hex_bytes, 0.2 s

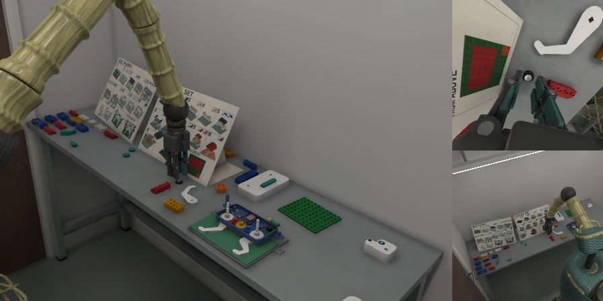R -148 736 1370, 0 100 -1, -63 0 -77, 27. Base. Camera 781, 1 43 90, 100 -3 0

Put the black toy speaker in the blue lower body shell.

7ED7FE8B17FE8037C8C1E800800800
